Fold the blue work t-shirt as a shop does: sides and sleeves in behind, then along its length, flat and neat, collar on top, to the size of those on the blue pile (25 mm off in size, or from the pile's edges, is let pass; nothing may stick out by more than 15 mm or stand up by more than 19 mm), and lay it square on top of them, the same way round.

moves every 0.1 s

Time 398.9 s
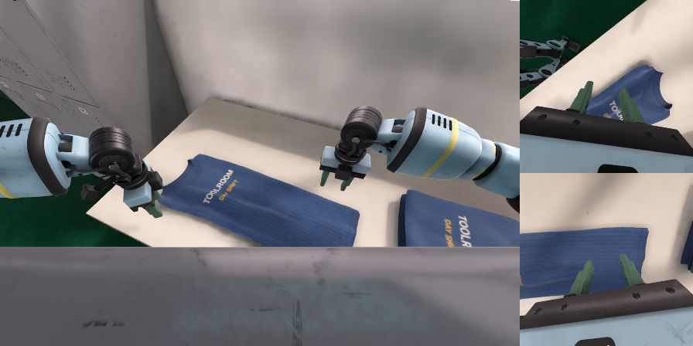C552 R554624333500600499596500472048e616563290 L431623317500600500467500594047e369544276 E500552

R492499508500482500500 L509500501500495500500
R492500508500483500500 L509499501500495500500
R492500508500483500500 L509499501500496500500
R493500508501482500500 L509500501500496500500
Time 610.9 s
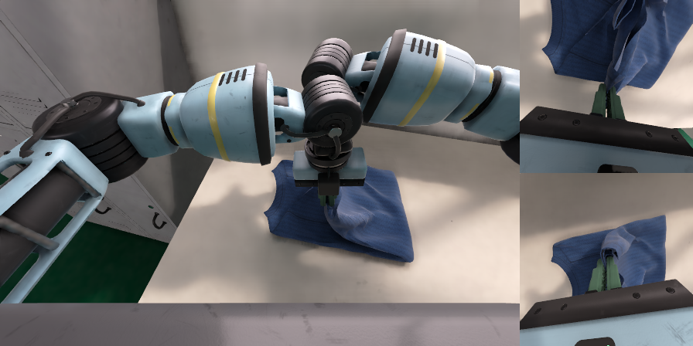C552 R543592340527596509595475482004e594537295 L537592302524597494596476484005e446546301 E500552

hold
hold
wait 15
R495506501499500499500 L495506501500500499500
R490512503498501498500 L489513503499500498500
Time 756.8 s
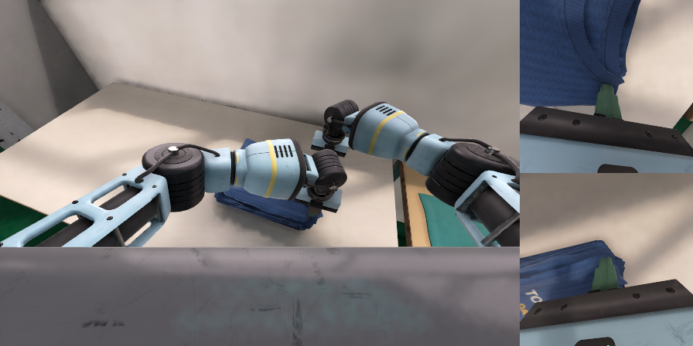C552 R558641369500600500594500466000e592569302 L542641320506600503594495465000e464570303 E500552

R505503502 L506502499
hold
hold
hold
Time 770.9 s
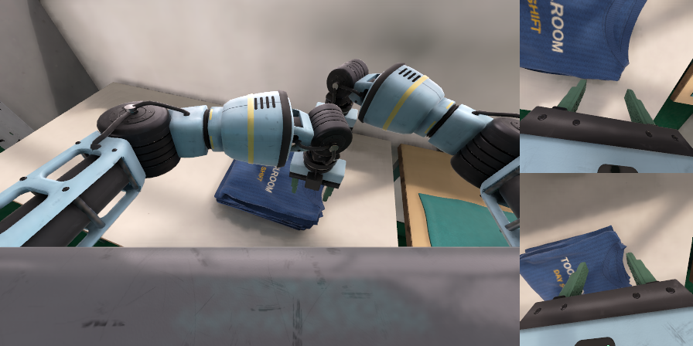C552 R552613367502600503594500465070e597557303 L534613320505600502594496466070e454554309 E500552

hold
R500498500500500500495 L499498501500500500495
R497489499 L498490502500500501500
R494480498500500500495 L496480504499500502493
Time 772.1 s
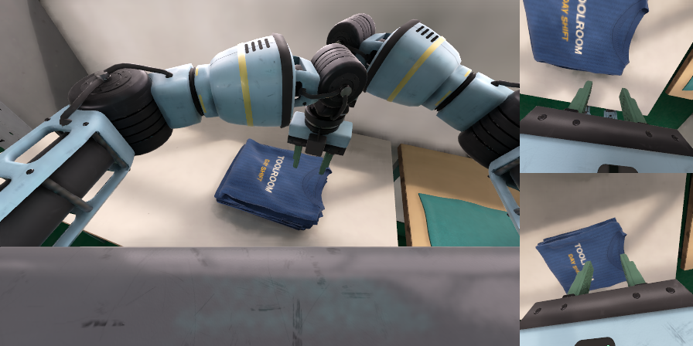C552 R546592366502600503594499465050e595548306 L530592325500600500594500466050e454542310 E500552

R500500500
hold
hold
hold
B500501500
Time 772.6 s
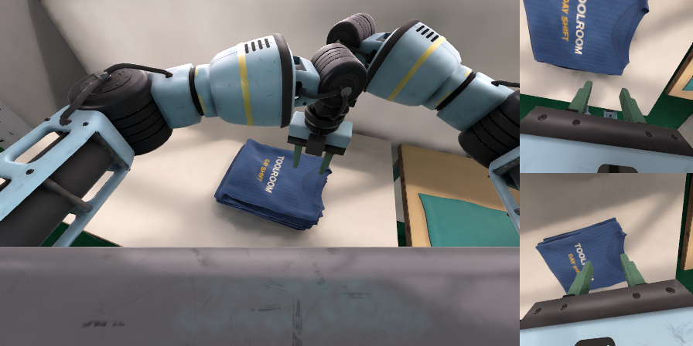C552 R546592365502600503594499465050e595548306 L530592325500600500594500466050e454542310 E500552

B501504500
B503507500
B505511500
B506515500
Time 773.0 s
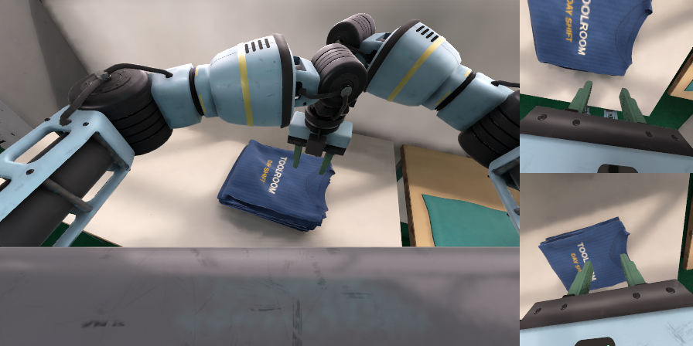C552 R546592366501600503594500465050e594548306 L530592325500600500594500466050e453542310 E500552

B507519500
B508522500
B510525500
B511528500
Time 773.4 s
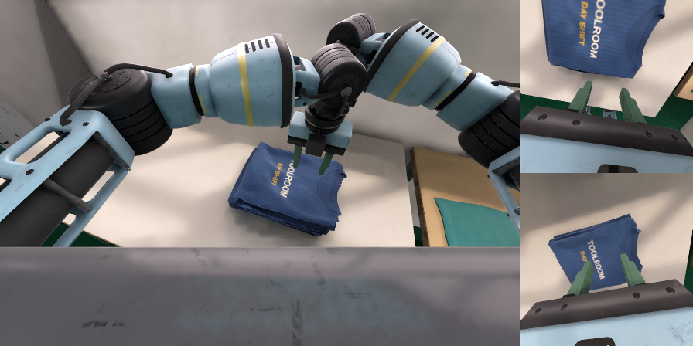C552 R546592366502600503594500465050e596548305 L530592325500600500594500466050e455542310 E500552

B512530500
B512533500
B513535500
B514536500
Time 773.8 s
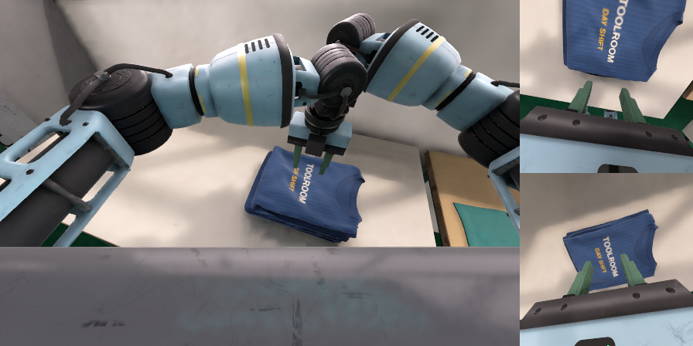C552 R546592366502600503594499465050e596548305 L530592325500600500594500466050e456542310 E500552

B514537500
B515538500
B515538501
B515539501
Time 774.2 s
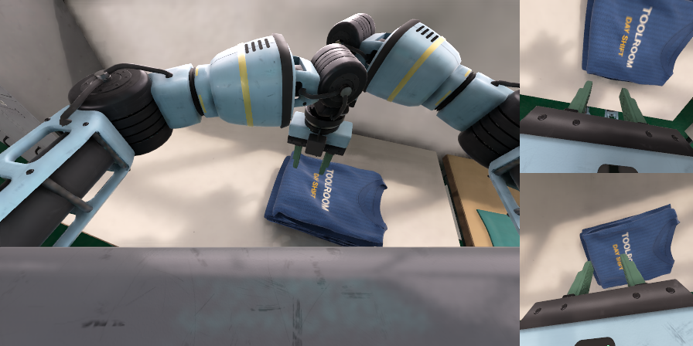C552 R546592365502600503594499465050e595548306 L530592325500600500594500466050e454542310 E500552

B515539500
L500500500 B514537500
B514536500
B513535500
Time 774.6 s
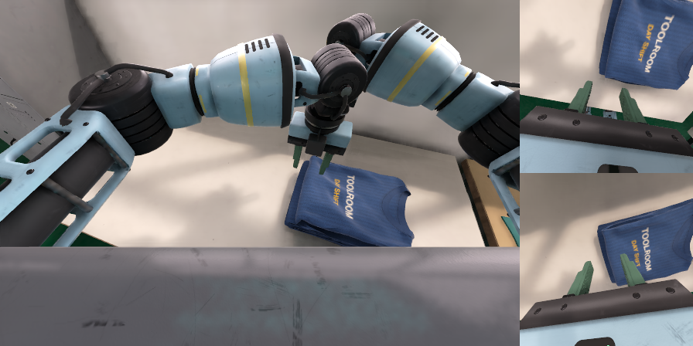C552 R546592365502600503594499465050e596548305 L530592325500600500594500466050e456542309 E500552

B513533500
B512531500
B511528500
B510525500
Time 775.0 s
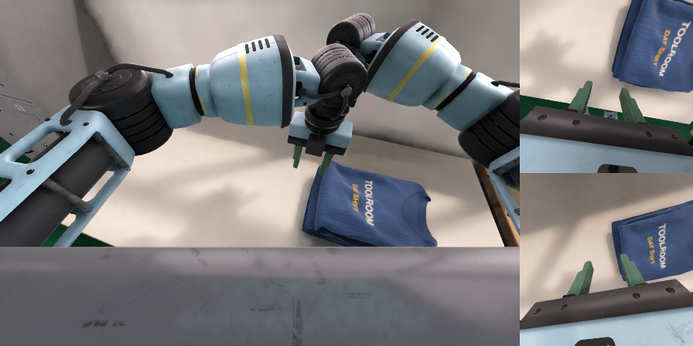C552 R546592365502600503594499465050e595548305 L530592325500600500594500466050e454542310 E500552

B508522500
B507519500
B506516500
B505512500
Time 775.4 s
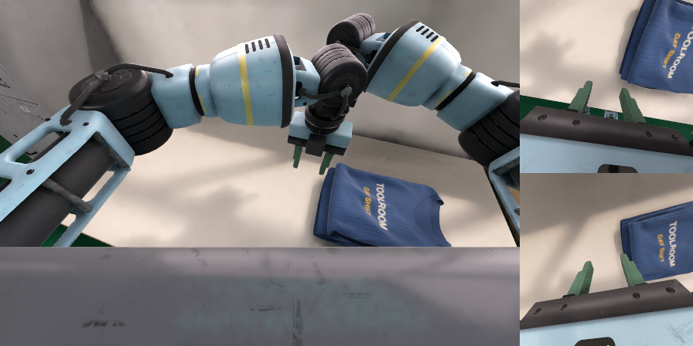C552 R546592365502600503594499465050e595548306 L530592325500600500594500466050e454542310 E500552

B503508500
B502504500
hold
hold
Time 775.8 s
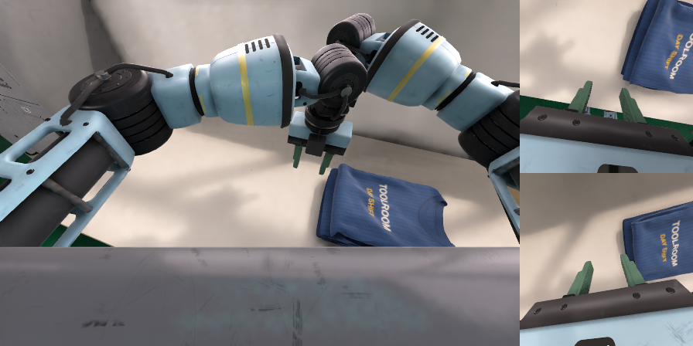C552 R546592365502600503594499465050e595548306 L530592325500600500594500466050e454542310 E500552

hold
hold
hold
B499498500
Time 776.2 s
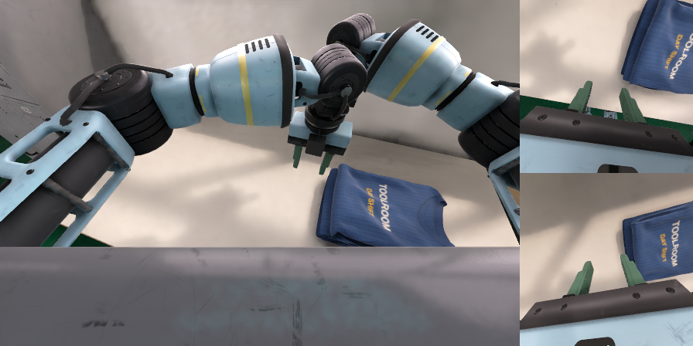C552 R546592365502600503594499465050e595548306 L530592325500600500594500466050e454542310 E500552

B498493500
B495485500
B492478500
B490472499
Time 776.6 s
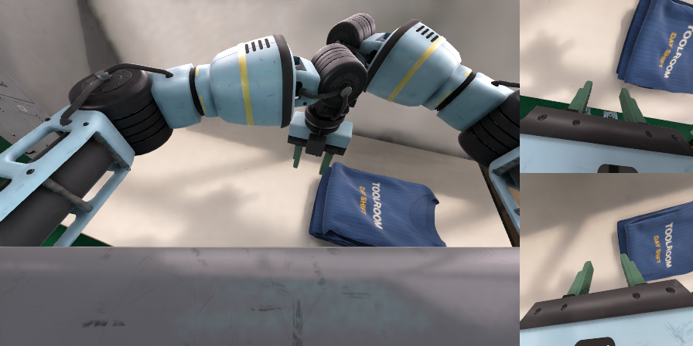C552 R546592365502600503594499465050e595548305 L530592325500600500594500466050e454542310 E500552

B490469499
B489468499
B489469500
B490472500
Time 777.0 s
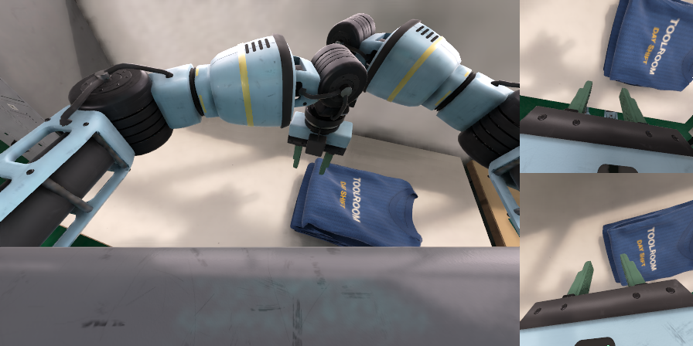C552 R546592365502600503594499465050e593548306 L530592325500600500594500466050e452542311 E500552

B492477500
B495483500
B497490500
hold
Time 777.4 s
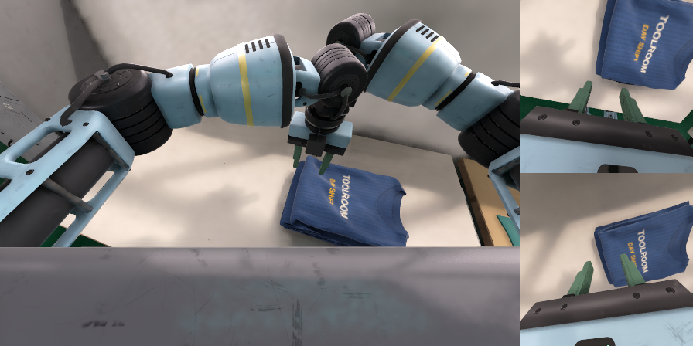C552 R546592366501600503594500465050e594548306 L530592325500600500594500466050e453542310 E500552

hold
hold
hold
hold
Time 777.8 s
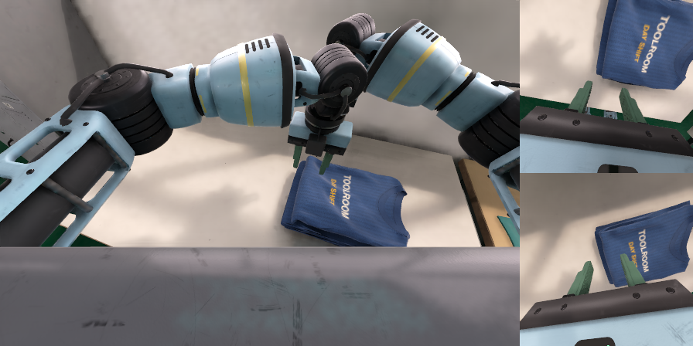C552 R546592365502600503594499465050e595548306 L530592325500600500594500466050e454542310 E500552

R501515502499500501490 L502515503500500500490
R500529503497500502480 L502530507500501500480
R499537504 L502537508
R500535505500500500489 L503534509500500500490
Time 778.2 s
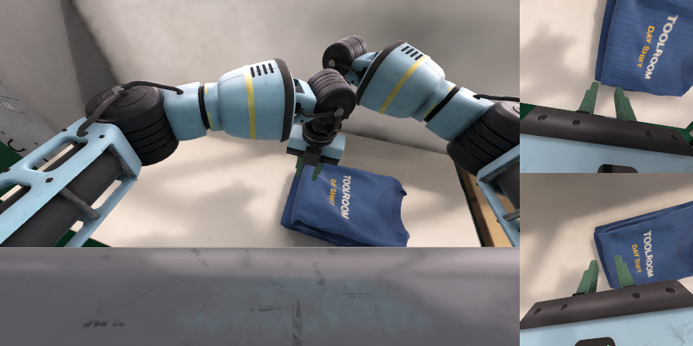C552 R546604367500600500594500465023e593552305 L531604327500600500594500465023e455547310 E500552

R501535504500500500500 L503534508
R501535503500500500490 L503535507500500500490
R500535503 L503535508
R499535504500500500490 L503535508500500500490
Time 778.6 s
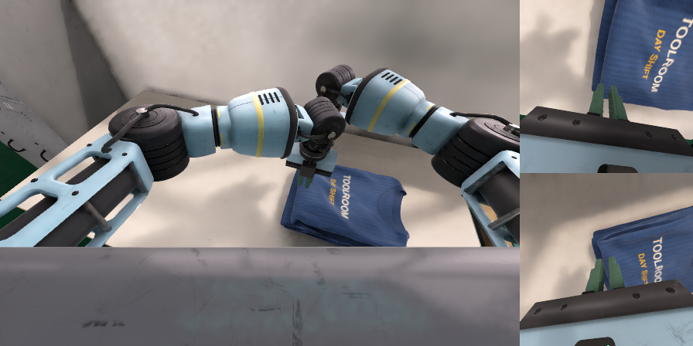C552 R546619368500600500594500466003e591559305 L532619331500600500594500465003e458555308 E500552

R500535504 L503535508
R500533504 L502534507
R500526502 L502526504
R500518501 L500519501
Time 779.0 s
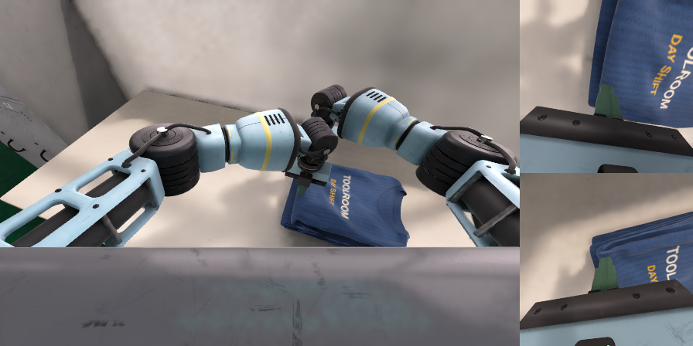C552 R546631369500600499594500465000e587565305 L533631333500600499594500465000e462562306 E500552

R500515500 L500515500
R500515500 L500514500
R500514500 L500514500
R501513500 L500514500
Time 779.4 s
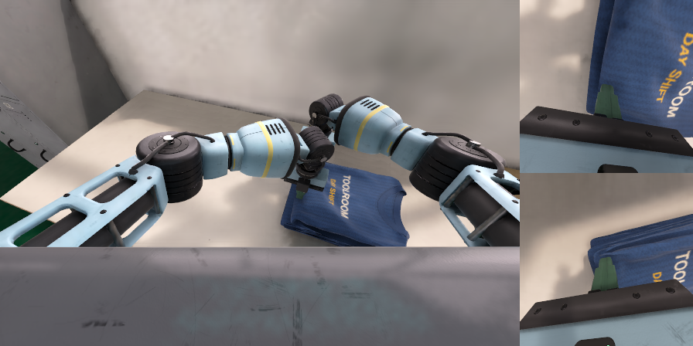C552 R546637370500600499594500465000e585568305 L533637333500600500594500465000e463565304 E500552

R500509500 L500509500
hold
hold
hold
R500501500 L500501500
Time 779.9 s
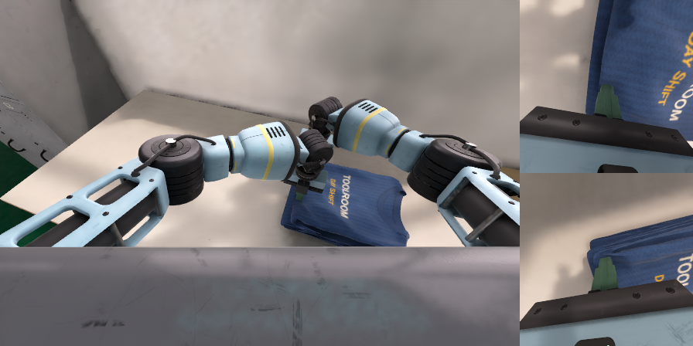C552 R546640370500600500594500465000e585569305 L533639333500600500594500465000e464566304 E500552

R501503500 L500503500
R500504500 L500504500
R500505500
R500504500 L501502500
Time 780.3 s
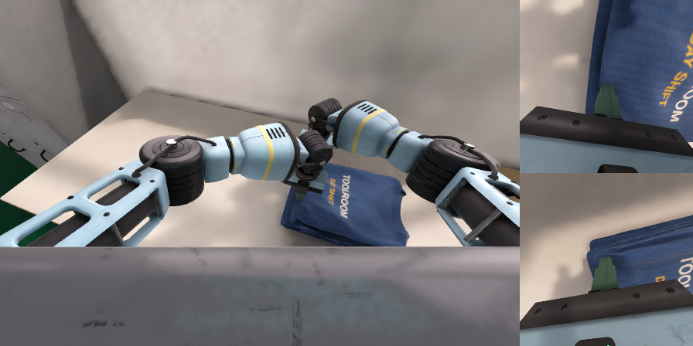C552 R546641370500600500594500465000e584570305 L533640333500600500594500465000e464567304 E500552

R501504500 L501504500
R501505500
L500503500
R501505500 L500504501
R501506500
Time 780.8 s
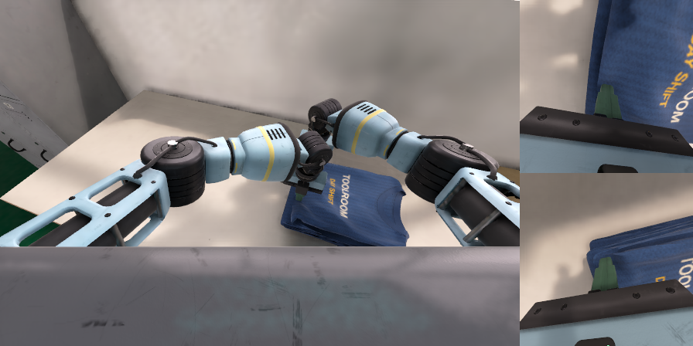C552 R546641370500600500594500465000e584570305 L533641334500600500594500465000e464567304 E500552

L500504500
hold
R501505500
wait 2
R501495500 L500494501
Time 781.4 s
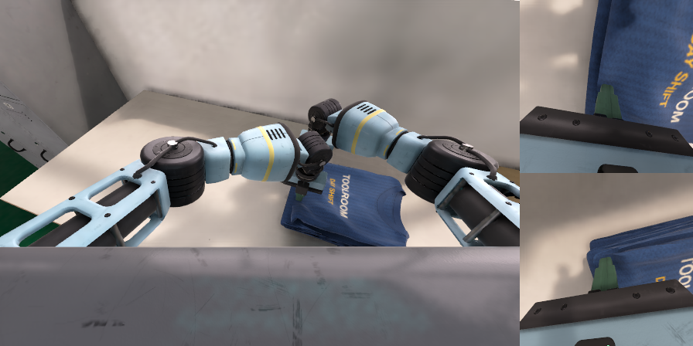C552 R546641370500600500594500466000e584570305 L533641334500600500594500465000e464567304 E500552

R501484500 L500483501
R501476501501501500500 L500476501
R500474500 L500475500501500500500
R500485499 L500485499
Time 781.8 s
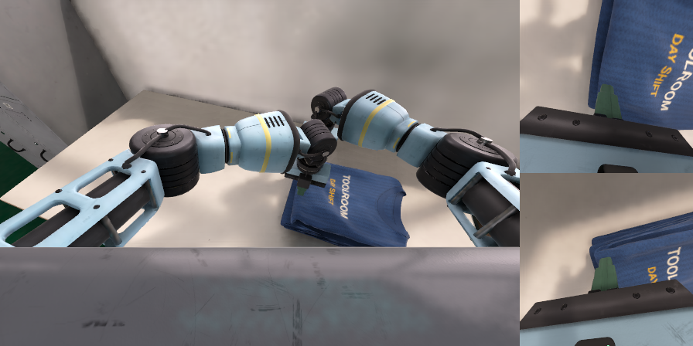C552 R546631370500600501594500465000e587566305 L533631333500600501594500465000e462562306 E500552

hold
hold
hold
hold
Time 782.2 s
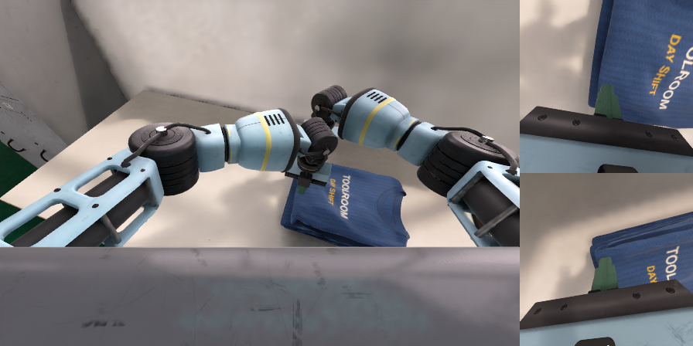C552 R546631370500600500594500465000e587565305 L533631333500600500594500465000e462562306 E500552

R496500489500499500500 L497499490
R492499480 L494499480
R491499476499499499500 L492499476
R491499476 L493499476
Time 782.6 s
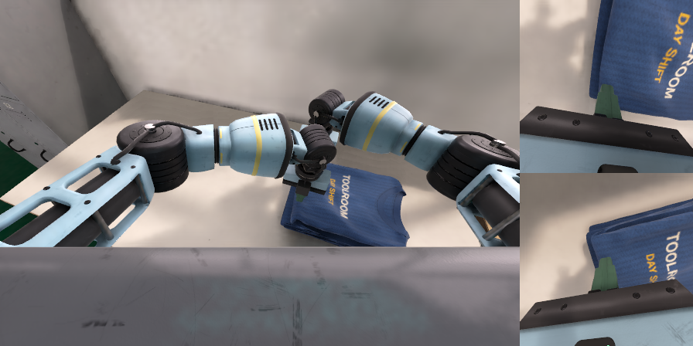C552 R543630362501600500594499466000e592566303 L531630325500600501594500465000e457561307 E500552

R491499476 L493499477499500500500
R492500478 L493500479
R495506487 L496506487
R498512496 L499512495
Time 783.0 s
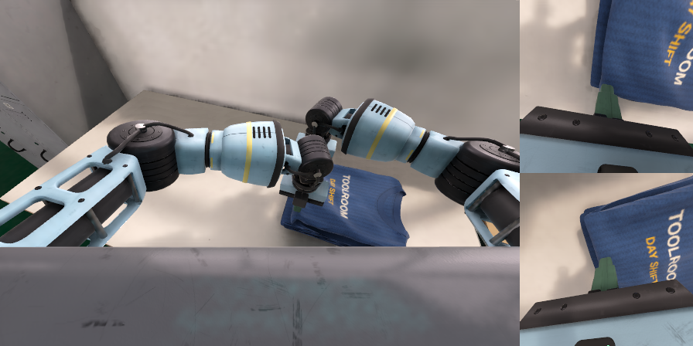C552 R540632354501600500594499466000e595567302 L529632318500600500594500465000e453562308 E500552

R500515500 L500515499
R500515501 L500515500
R500515500 L500515500
R500514499 L500514500
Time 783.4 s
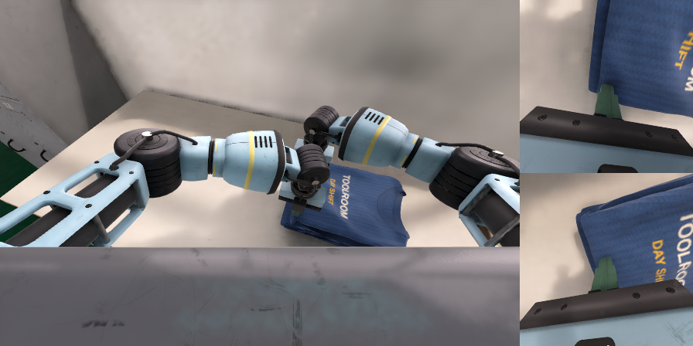C552 R540638354501600500594499466000e594570301 L529638318500600500594500465000e453565307 E500552

R500509500 L500509500
hold
R500501500
hold
hold
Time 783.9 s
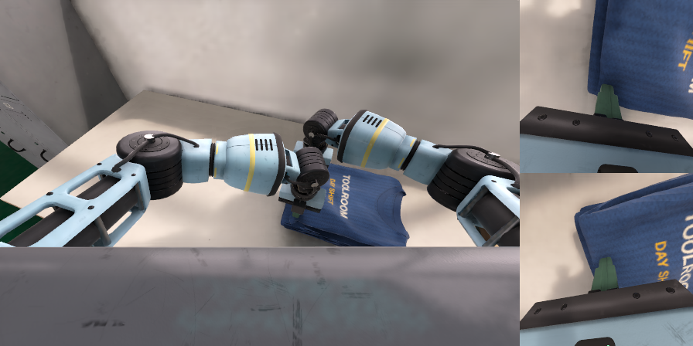C552 R540639354501600500594499466000e594571301 L529639318500600500594500465000e454566307 E500552

R500503500 L500503501
R500504500 L500504501
R500505500
R500505500 L499503500
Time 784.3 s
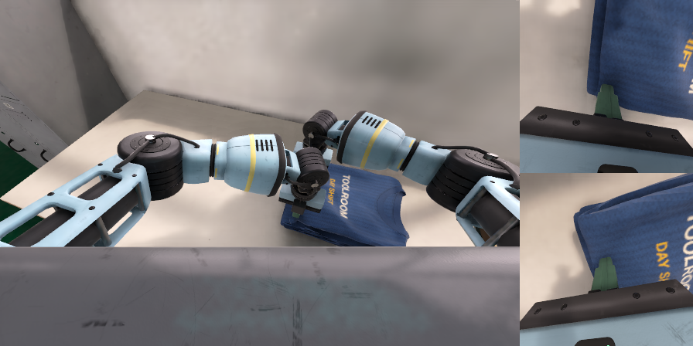C552 R540640355500600500594499466000e593572301 L529640318500600500594500465000e454567307 E500552

R500505500 L499504501
R501505500 L499504501
L499504501
R501505500
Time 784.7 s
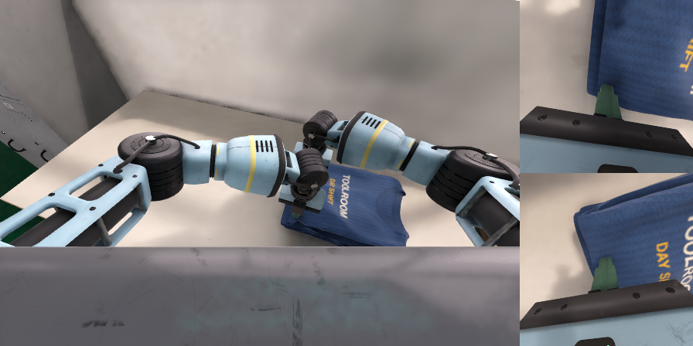C552 R540641355500600500594500466000e593572301 L529640318500600500594499465000e454567307 E500552

L499504501
R500506500
L499505501
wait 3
R501495500500501500500 L499494501
R501485500500501501500 L499483501501500501500
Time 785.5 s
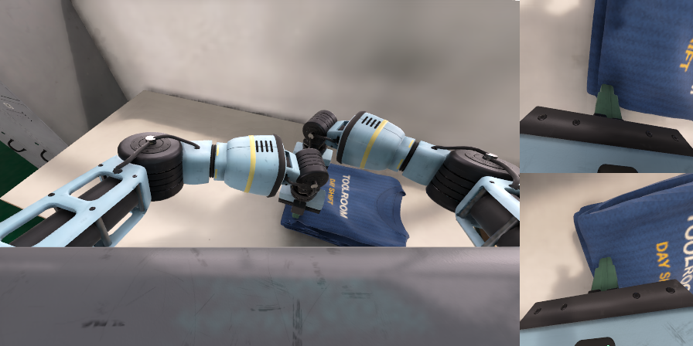C552 R540640354501600500594499466000e594571301 L529639318500600499594500465000e454567307 E500552

R500477501500501501500 L500477502
R500475500 L501476500
R500485499 L500486499
hold
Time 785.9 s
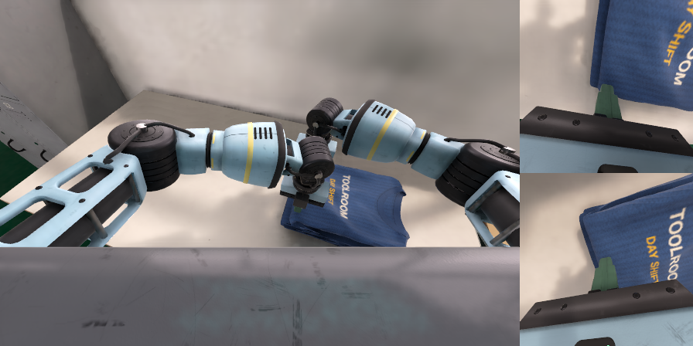C552 R540631354500600500594500465000e596568301 L529631318500600501594501465000e453562308 E500552

L500500500
hold
L500500500
hold
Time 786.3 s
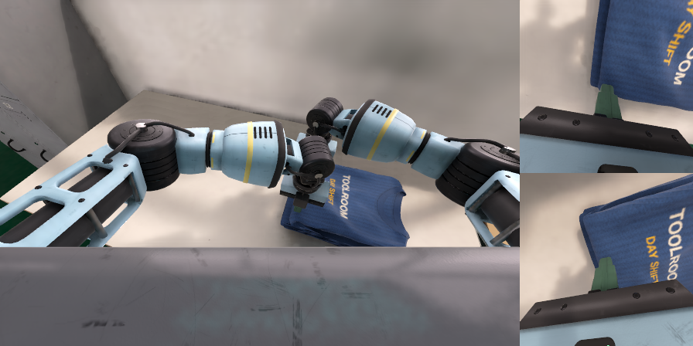C552 R540631354500600500594500465000e596568301 L529631318500600501594501465000e453562308 E500552

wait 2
L500501500
hold
R500500500
hold
R496493504 L496493503
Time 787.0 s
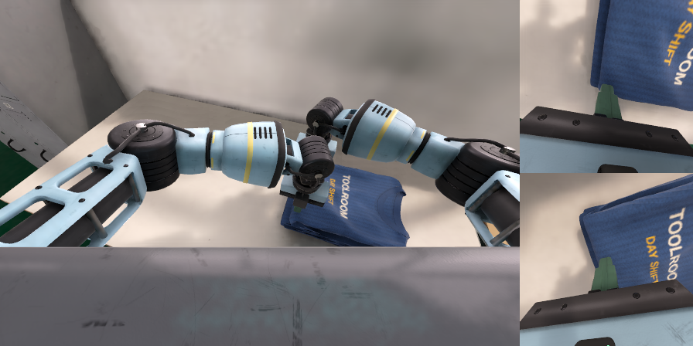C552 R540631354500600500594500465000e596568301 L529631318500600501594501465000e453562308 E500552

R491479511501499499500 L488480508499500500500
R486468516502499499500 L483469512
R484467517502500499500 L481466513
R485467517 L482467512
